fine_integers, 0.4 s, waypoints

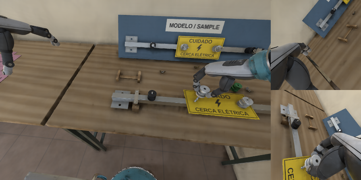R 427 -199 125, -1 1 -100, 71 71 0, 24, tips 16 28 124, 21 66 125, 4 67 125. L 432 341 212, -1 0 -100, -97 26 1, 96, tips 15 33 110, 21 -126 110, 4 -126 112. Base. Head 6 51. Camera 179 8 411, 62 6 -78, 10 -99 0
42664,-19884,12494,-12012,-28936,-37,2376,1555,2810,12355,2114,6641,12454,411,6730,12463,43189,34068,21164,19069,-24921,-66,9600,1522,3271,11013,2124,-12599,11047,419,-12632,11181,0,0,0,1038,8953

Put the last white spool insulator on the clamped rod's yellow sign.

42534,-19876,12072,-12055,-29044,-246,874,1754,4604,11857,2033,5546,12158,423,6085,12266,43159,34055,21190,19071,-24920,-67,9600,1498,3287,10994,2135,-12615,11012,397,-12651,11166,2,-5,0,1058,8953
